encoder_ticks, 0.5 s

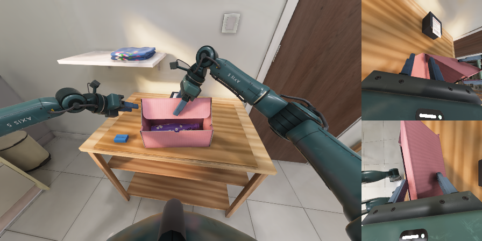R joints 81 18 -59 74 -87 90 -36, 537 -7 185, -2 50 -86, 100 0 -2, 74. L joints 86 62 -87 105 -96 33 41, 579 189 160, 63 -54 -55, -27 -82 50, 35. Torso joints 252. Base. Head -3 39. Camera 115 -4 452, 78 -4 -63, -5 -100 0
2968,2257,1373,2889,1055,3076,1642,74,3026,2749,1056,3240,959,2428,2516,35,252,0,0,2048,2016,2489

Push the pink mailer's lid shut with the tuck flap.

2930,2314,1359,3035,975,2997,1670,74,2895,2615,1183,2967,1320,2399,2265,35,252,0,0,2048,2016,2489
